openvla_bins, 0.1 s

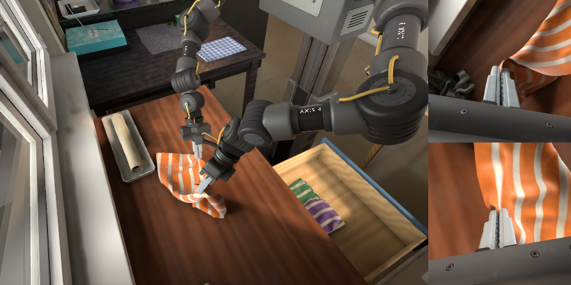R -62 50 932, 8 95 31, -94 17 -28, 3. L -36 133 690, -50 73 46, 41 -27 87, 2. Camera 1606, -1 -65 -76

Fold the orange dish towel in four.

126 124 125 130 125 130 1 127 126 126 127 129 131 0
